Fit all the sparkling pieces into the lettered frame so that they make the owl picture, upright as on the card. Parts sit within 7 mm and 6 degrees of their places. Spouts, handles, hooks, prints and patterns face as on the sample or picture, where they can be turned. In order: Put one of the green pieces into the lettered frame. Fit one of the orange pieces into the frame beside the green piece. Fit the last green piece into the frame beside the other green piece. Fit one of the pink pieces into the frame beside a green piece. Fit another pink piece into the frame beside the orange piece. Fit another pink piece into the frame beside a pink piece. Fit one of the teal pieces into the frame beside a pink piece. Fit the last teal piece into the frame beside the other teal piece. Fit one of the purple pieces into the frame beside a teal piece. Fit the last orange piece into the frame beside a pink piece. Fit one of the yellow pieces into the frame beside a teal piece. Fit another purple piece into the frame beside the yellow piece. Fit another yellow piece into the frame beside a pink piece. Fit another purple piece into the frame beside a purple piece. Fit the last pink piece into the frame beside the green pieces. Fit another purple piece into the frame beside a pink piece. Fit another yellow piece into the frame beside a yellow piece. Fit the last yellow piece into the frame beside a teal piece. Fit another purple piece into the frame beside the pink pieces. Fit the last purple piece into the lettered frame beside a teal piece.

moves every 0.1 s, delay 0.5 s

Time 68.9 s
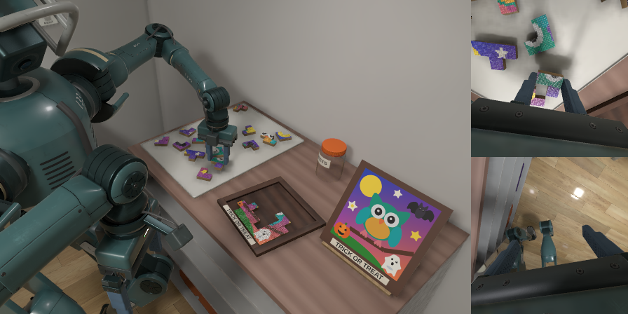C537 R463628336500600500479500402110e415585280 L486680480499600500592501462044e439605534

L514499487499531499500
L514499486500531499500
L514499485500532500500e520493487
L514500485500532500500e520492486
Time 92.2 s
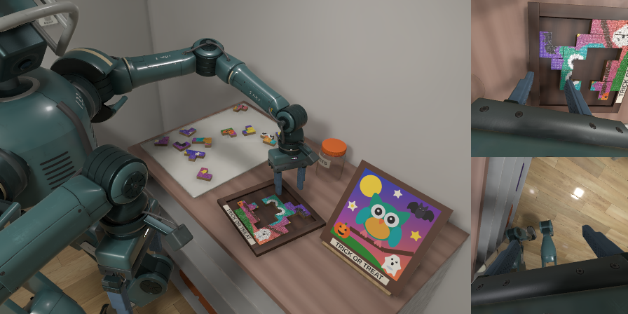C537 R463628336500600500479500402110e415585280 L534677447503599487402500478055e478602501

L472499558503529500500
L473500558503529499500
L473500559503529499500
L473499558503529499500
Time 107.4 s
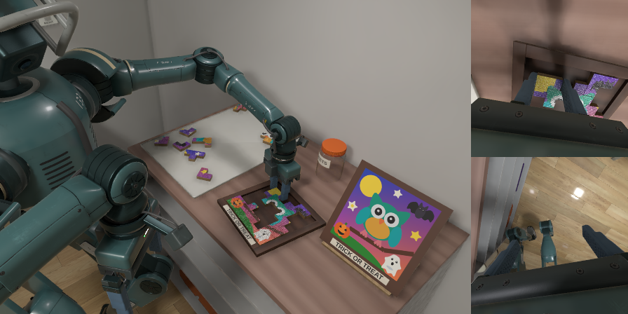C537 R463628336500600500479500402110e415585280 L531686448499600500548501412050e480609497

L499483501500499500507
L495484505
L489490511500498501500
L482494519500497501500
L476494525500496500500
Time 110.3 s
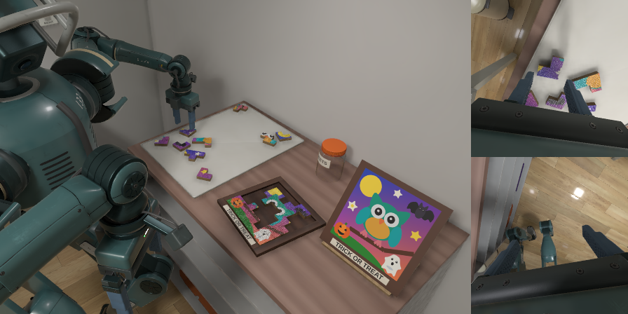C537 R463628336500600500479500402110e415585280 L454679525500600500583500444055e382608534

L500511500501500501500e502505501
L500512500e505501502
L500510500e503501501
L500505500e501502500
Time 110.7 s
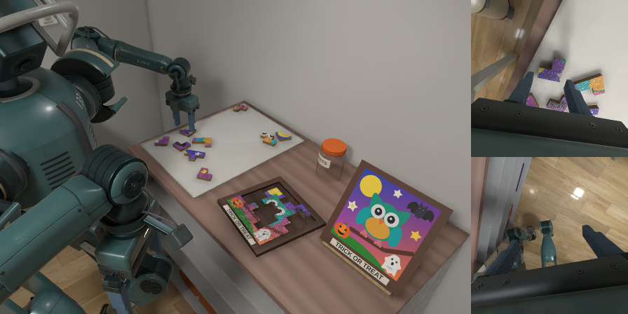C537 R463628336500600500479500402110e415585280 L454680525500600500583500444055e382608534

L500502500e499500500
Le499500500
L500500500500500500487
hold
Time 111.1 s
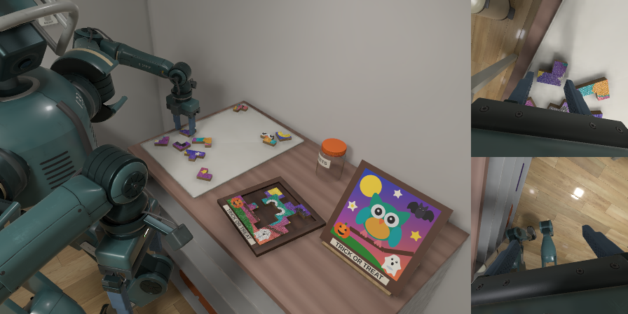C537 R463628336500600500479500402110e415585280 L454685525499600501583502444055e384609534

hold
hold
hold
L500500500500500500497
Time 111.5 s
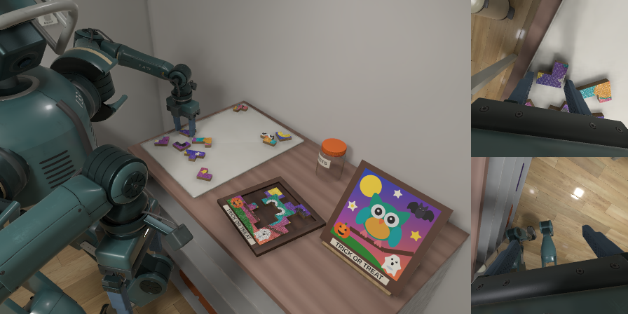C537 R463628336500600500479500402110e415584279 L454685525499600501583501444052e384609534

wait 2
L500491500
L501484499
L504485494500504500500
L509490489500508500500
L515493483500514500500
L521495476499519500500
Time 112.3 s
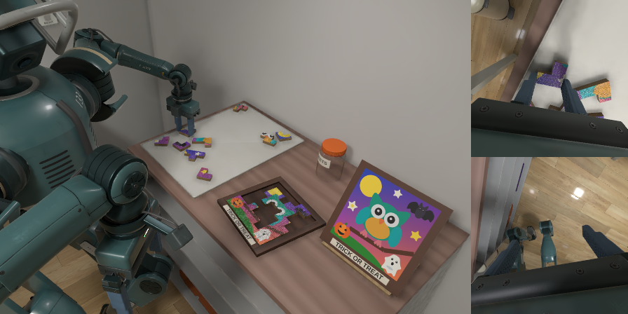C537 R463628336500600500479500402110e415584279 L454685525499600501583501444044e384609534

L526496470499523500500e535501509
L529497465500527500500e544502508
L532498462500530500500
L533499461500531499500
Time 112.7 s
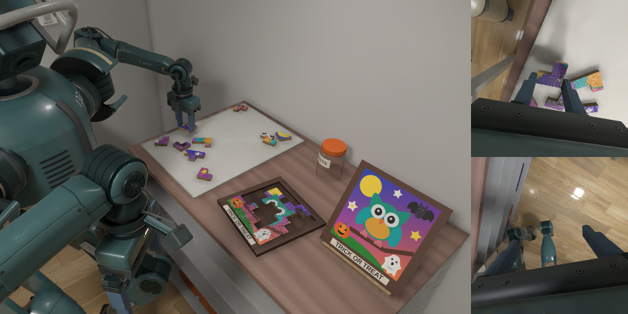C537 R463628336500600500479500402110e415584279 L457679522499600501578501437044e387608536

L533499461500531499500
L533499461500531500500
L534499460499531500500
L534499460499531500500
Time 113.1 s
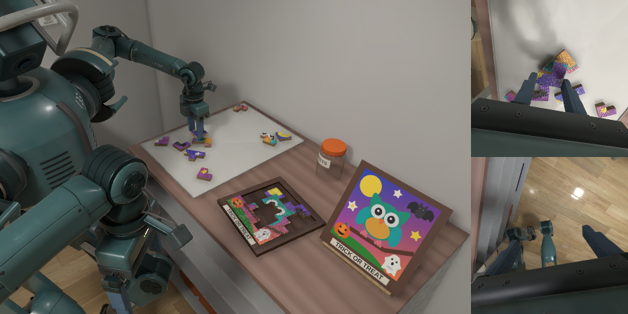C537 R463628336500600500479500402110e415585280 L469677508499600501549501413044e406608539

L533499460500531500500
L534499460500531499500e551495477
L534499461499531499500e547495473
L533499460499531500500e543497470
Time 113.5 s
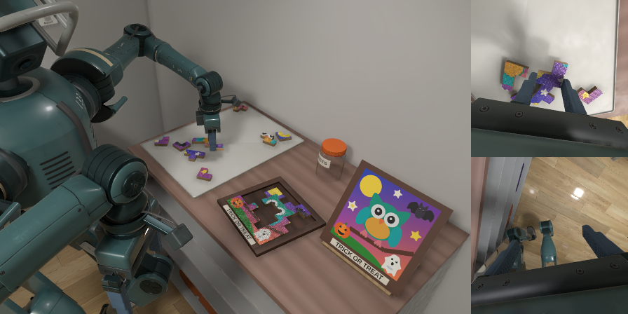C537 R463628336500600500479500402110e415585280 L484677491499600501503501400044e431606536

L531500463500529500500e539499469
L529500466500527499500e532498471
L524502472500523499500
L519504477500518500500
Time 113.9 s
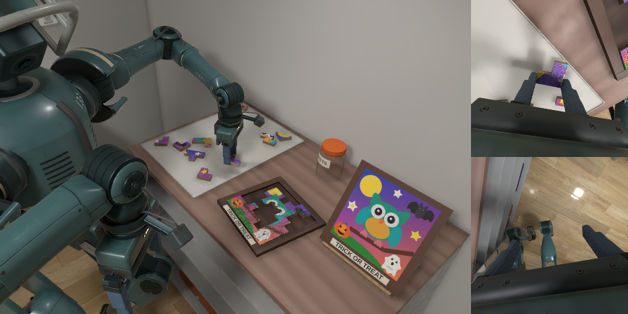C537 R463628336500600500479500402110e415584280 L499677473499600501456500410044e454604526

L514505484500513500500
L509506489499508499500
L504507495499504499500
L501508499
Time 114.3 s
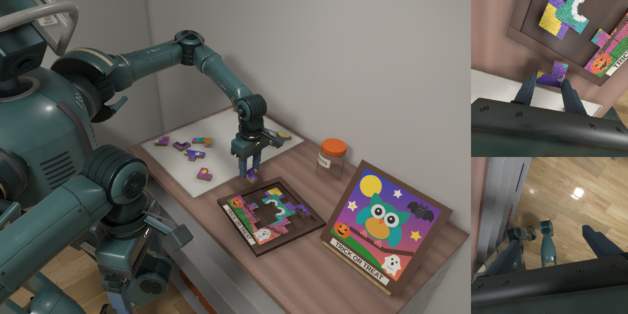C537 R463628336500600500479500402110e415585280 L512677457499600501422500437044e469604513

hold
hold
hold
L500502501
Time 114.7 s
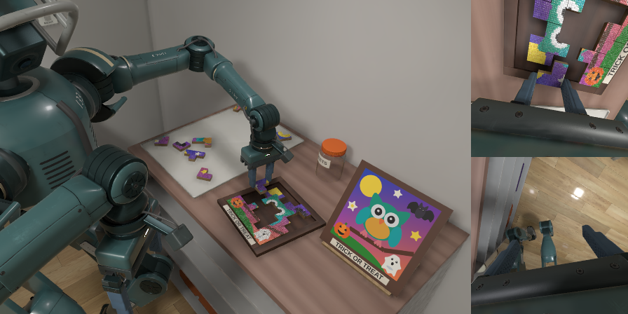C537 R463628336500600500479500402110e415585280 L518680451499600500413499451044e473605507

L501504501501500500500
L501504500
L500503499
L501502500
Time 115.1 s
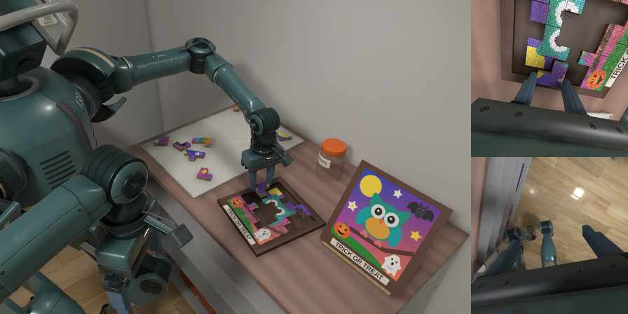C537 R463628336500600500479500402110e415585280 L518681451499600500412500452044e474606507

L502502500
L501502499
L500503499
L500505500
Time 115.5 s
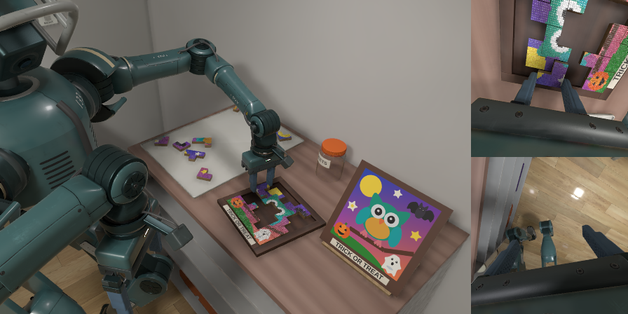C537 R463628336500600500479500402110e415585280 L518683451499600501412500452044e474607507

L500506501
hold
L500501500
hold
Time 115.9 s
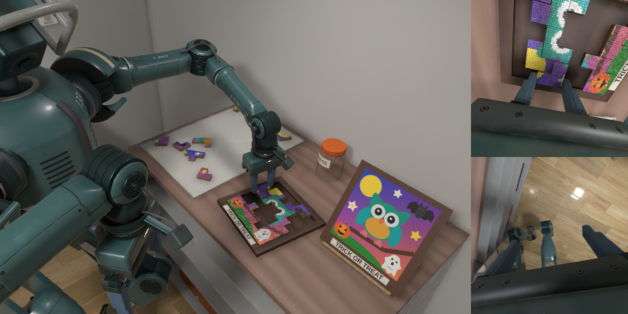C537 R463628336500600500479500402110e415585280 L519684451499600501412500452044e474607506

hold
L500500500500500500504
hold
hold
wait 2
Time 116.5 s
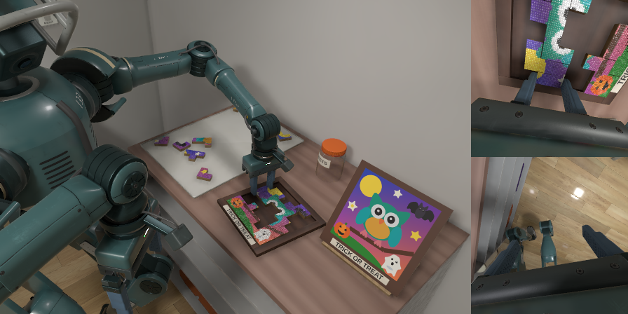C537 R463628336500600500479500402110e415585280 L519686451499600501412500452044e474608506

hold
L500492500
L499484501500500500524
L494485507500501500500
L489490513500503500500
L483493523500505500500
L476494531500507501500
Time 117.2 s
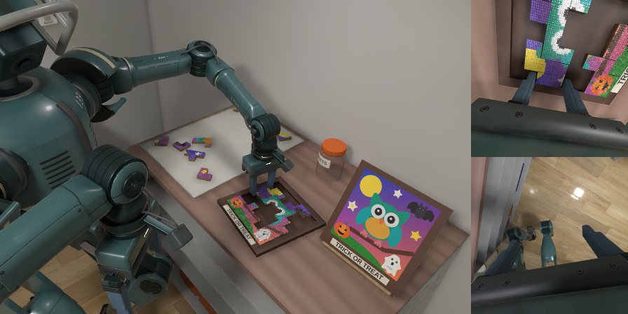C537 R463628336500600500479500402110e415585280 L518685451499600501412500452048e474607506

L470495539500508501500
L466496545500510500500
L463497549500511500500
L461497550500511500500
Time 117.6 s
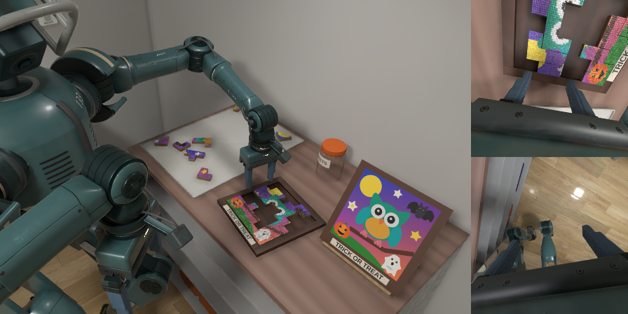C537 R463628336500600500479500402110e415585280 L515679455500600501411500455071e469605513

L460498551500511501500
L460498551500511501500
L463499548500511501500e435506513
L466501544500510501500
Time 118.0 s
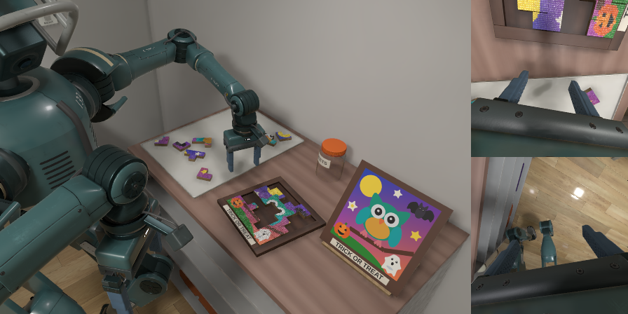C537 R463628336500600500479500402110e415585280 L501677473500600501405500467072e450605529

L471502537500508500500
L476503531501507500500
L485504521501505500500
L490506514500503501500
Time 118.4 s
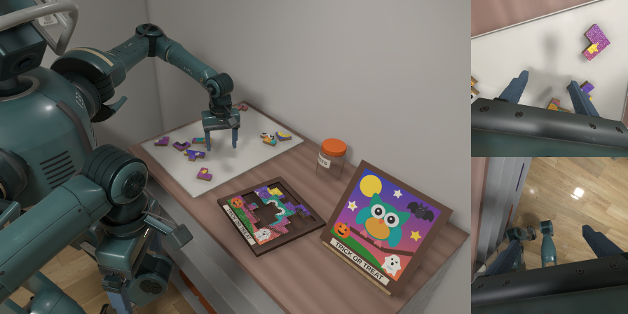C537 R463628336500600500479500402110e415585280 L484676495500600500401500484072e421607539

L495508507500501501500
L498508502
L500505500
hold
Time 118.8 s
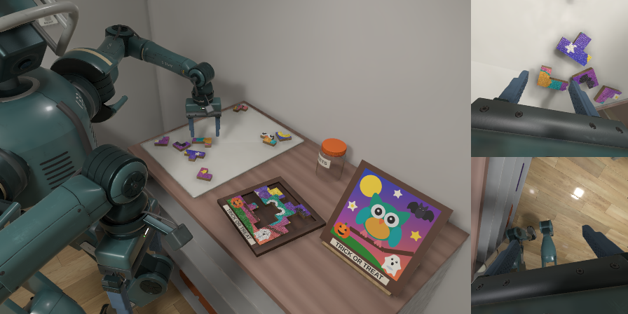C537 R463628336500600500479500402110e415585280 L472677510500600500400500496072e404608539

hold
hold
L500506500e500503500
L501511500
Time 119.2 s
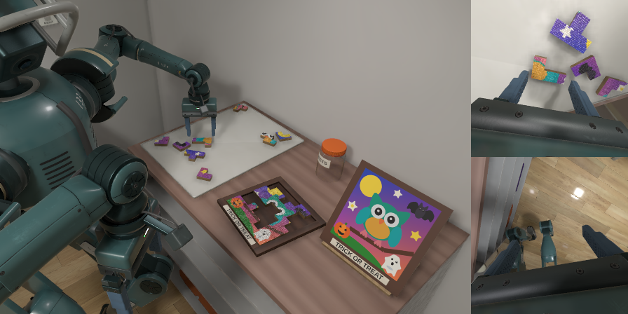C537 R463628336500600500479500402110e415585280 L470680513499600500400499498072e402607539

L501512500
L500510500
L500506500
hold
hold
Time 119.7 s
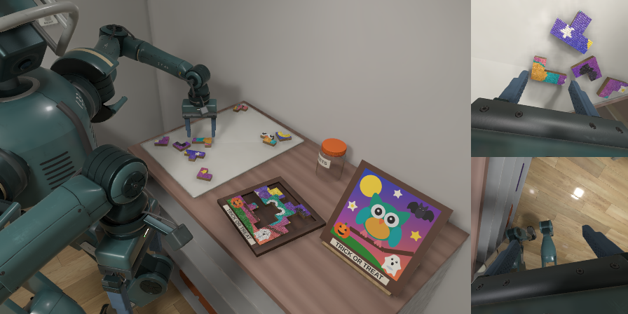C537 R463628336500600500479500402110e415585280 L470682513499600500400499498072e403608539

L500500500500500500492
hold
hold
hold
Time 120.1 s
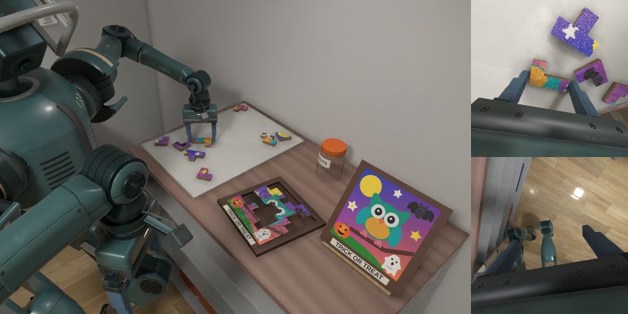C537 R463628336500600500479500402110e415585280 L470685513499600500400499498072e404608539

hold
L500500500500500500497
hold
hold
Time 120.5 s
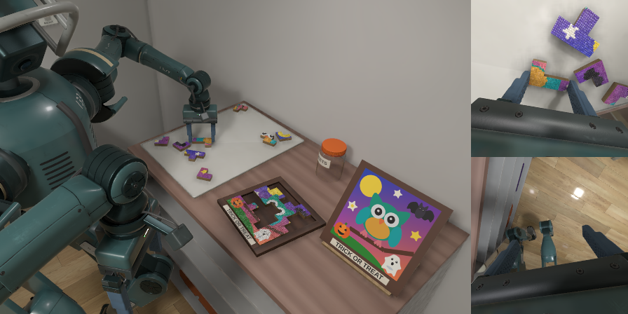C537 R463628336500600500479500402110e415585280 L470685513499600500400499498066e404608539

L500491500
L501484499
L504485493500503500500
L508490485500506500500
L514493476500510500500
L520495467500513500500
L525496459500516500500
L528497453500519500500
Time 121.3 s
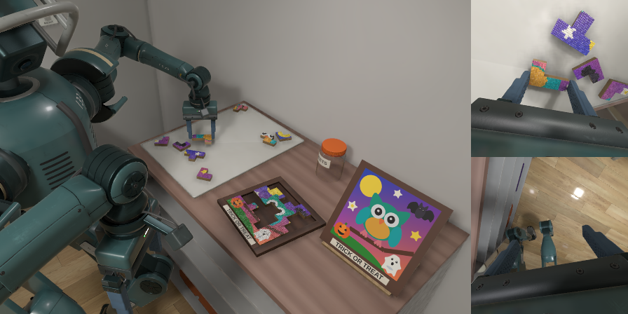C537 R463628336500600500479500402110e415585280 L471680512499600500400499499066e404608539

L530498450500520500500
L531498447500521500500
Re500500500 L532498446499522500500e562493474
L532499447499522500500
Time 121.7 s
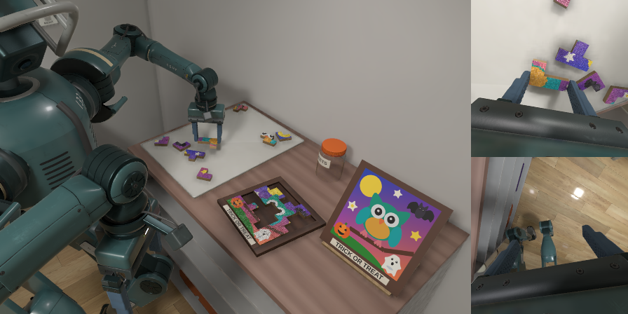C537 R463628336500600500479500402110e415585280 L479678498499600501402499519066e419607539

L533499446500522499500
L531499446500521499500
L529499449499520499500
L527501454499519500500
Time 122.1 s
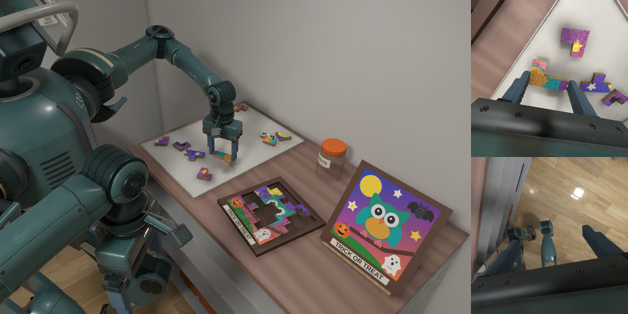C537 R463628336500600500479500402110e415585280 L493677475498600501413498549066e447605530

L523503461500516500500
L519504468500513499500
L513505478499509499500
L509505486499506500500
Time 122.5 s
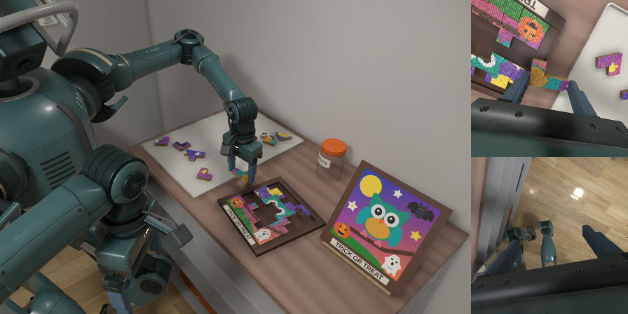C537 R463628336500600500479500402110e415585280 L507677452499600501433499574066e469604513

L504507494
L501508498e502499497
Le501497498
L500501500
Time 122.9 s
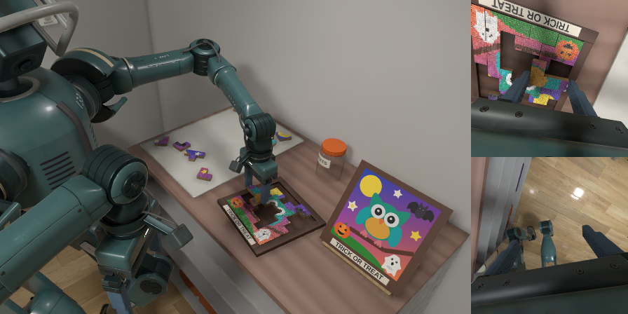C537 R463628336500600500479500402110e415585280 L515679438499600501449499586066e478605500

hold
hold
L500500501
L500501501501500500500
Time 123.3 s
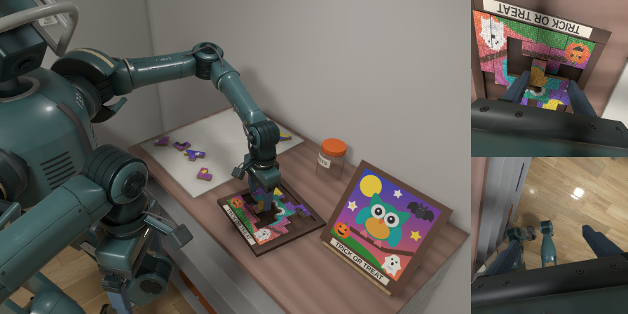C537 R463628336500600500479500402110e415585280 L516682436499600500451499587066e480605497

L500505501
L500507500
L500508500
L500507501
L500505501
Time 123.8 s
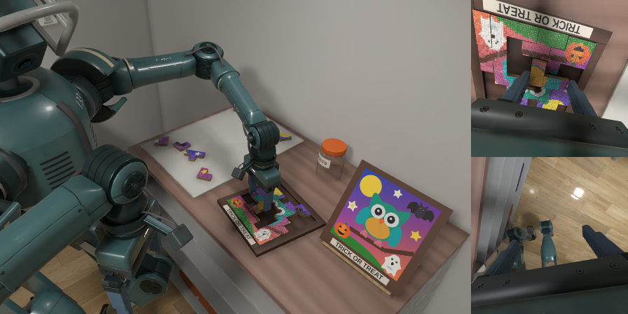C537 R463628336500600500479500402110e415585280 L516682436499600500451499587066e480605497

L500502500
L500501500
hold
hold
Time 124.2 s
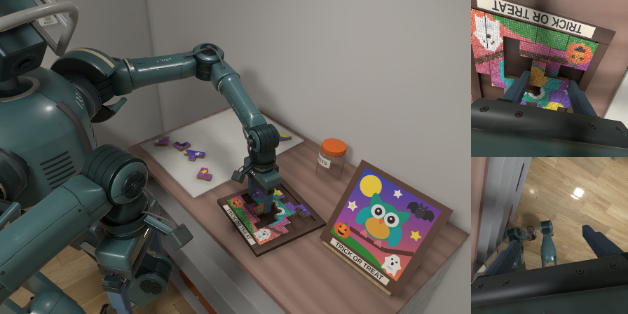C537 R463628336500600500479500402110e415585280 L516685436499600501451498587066e480607497

L500501500500500500504
hold
hold
hold
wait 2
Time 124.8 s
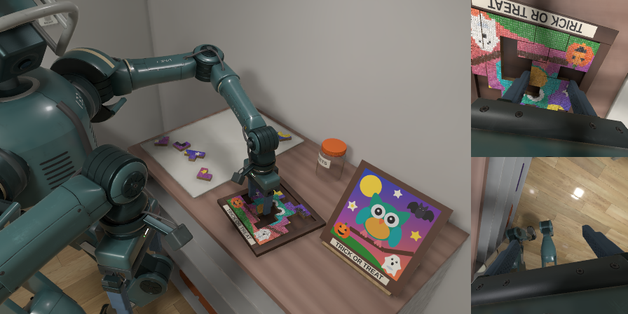C537 R463628336500600500479500402110e415585280 L516686436499600501451499587066e480607497

L500491500
L499484501500499500484
L495485505500496500500
L490490511499492501500
L483493518499486502500
L477494525498480502500
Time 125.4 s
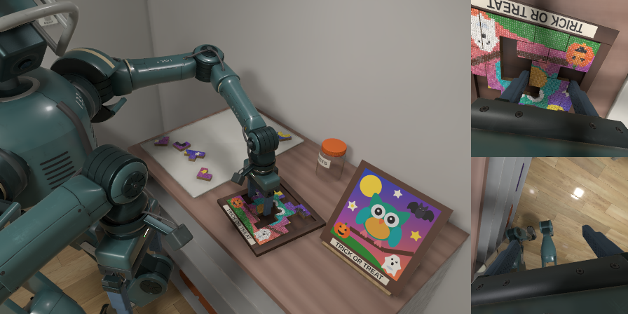C537 R463628336500600500479500402110e415585280 L516686437499600501451498587070e480607497

L472496531497476502500
L468496536497472503500
L465497539497470503500
L463498540496468503500
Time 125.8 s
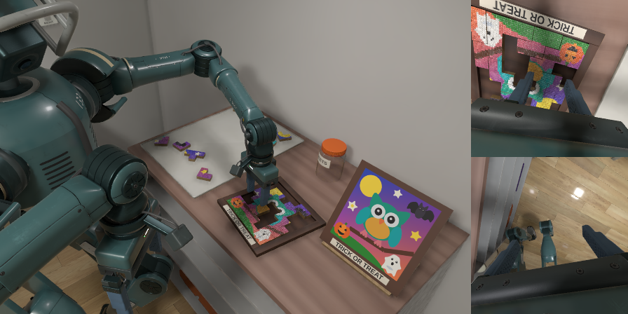C537 R463628336500600500479500402110e415585280 L513680440498600500443499582054e476604504

L463499540496468502500
L464498541496468502500
L464498541495468501500
L464498541495468500500
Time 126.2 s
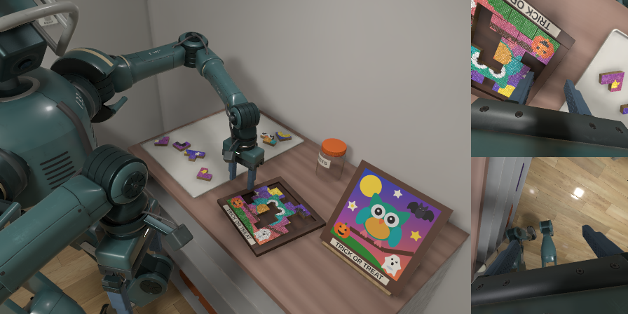C537 R463628336500600500479500402110e415585280 L500677454496600495416499555054e461605521

L464498542496468500500e420505511
L466499541496468500500e419506503
L467500539496470499500e422504494
L469501537497473499500e431501487
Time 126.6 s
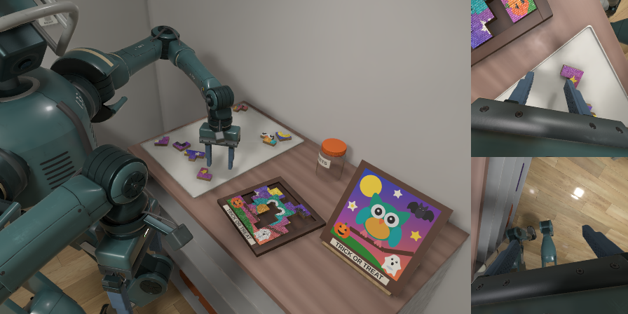C537 R463628336500600500479500402110e415585280 L484676472498599487400500509054e432606536

L475502531498477499500e444500485
L480503525498481499500e458501484
L486504518499486499500
L491506511499492499500
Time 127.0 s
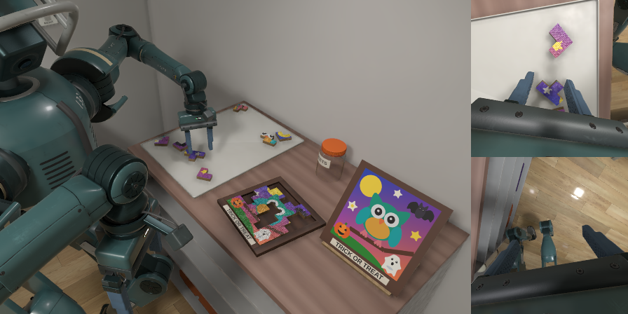C537 R463628336500600500479500402110e415585280 L468676490508598481408500460054e397608538

L495508506500496500500
L499508502
L500505500
hold
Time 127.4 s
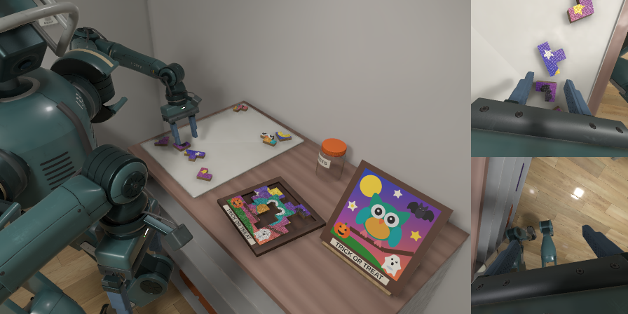C537 R463628336500600500479500402110e415584279 L457676502516597481426499433054e377608531

L500500500
hold
L500501500
L500505500499501500500
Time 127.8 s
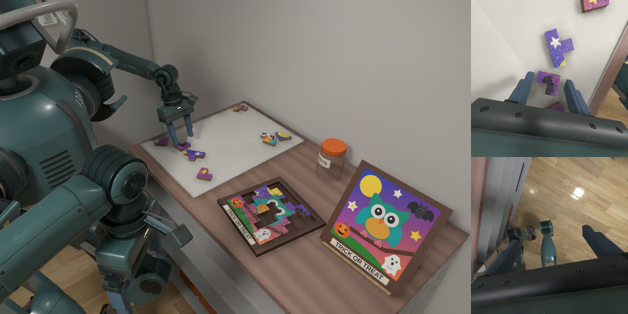C537 R463628336500600500479500402110e415584279 L456680504518597482430500429054e375608531

L500510500
L500512500
L500510500
L500506500
hold
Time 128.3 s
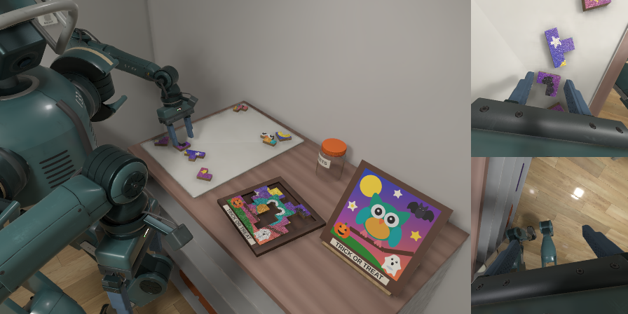C537 R463628336500600500479500402110e415584279 L456681504518597482429499429054e376608531

hold
L500500500500500500487
hold
hold
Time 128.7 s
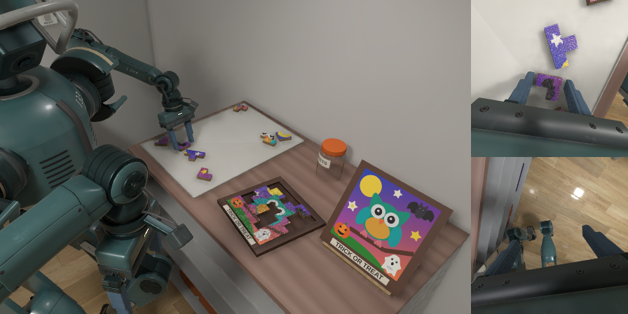C537 R463628336500600500479500402110e415584279 L456685504517597481429499429054e377608532

hold
hold
hold
L500491500500500500497e497503498
L501483499
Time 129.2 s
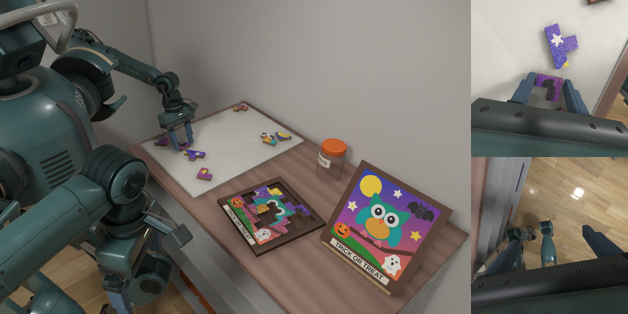C537 R463628336500600500479500402110e415584279 L456685504518597481429499429044e377608532

L505485494
L512491489500501500500
L520494482500502500500
L527495476500503500500
L533496470500503500500e551503515
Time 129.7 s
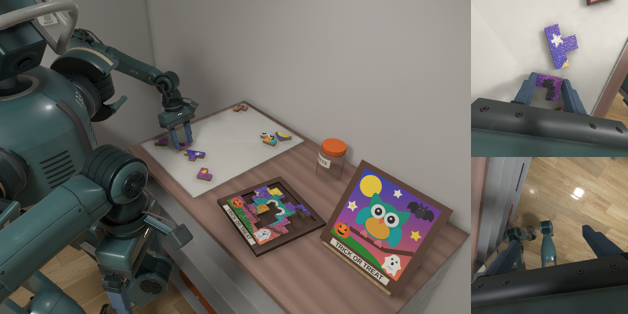C537 R463628336500600500479500402110e415585280 L456682504518597481429499429044e376609531

L538497466500503500500e562503512
L542498462500504500500
L543499460500504500500
L543499460500504500500
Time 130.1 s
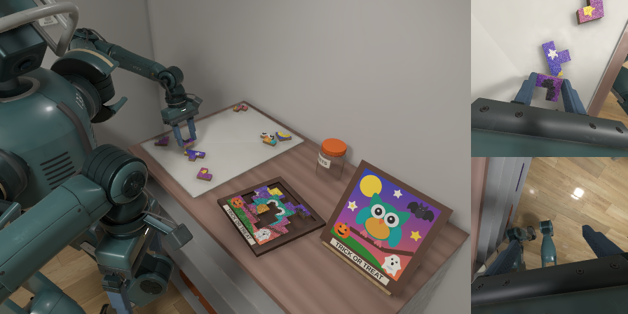C537 R463628336500600500479500402110e415585280 L462678498517597481428499431044e388609536

L543499460500504499500
L544499459500504499500
L543499460500504500500e560490472
L544498459499504500500e557489468
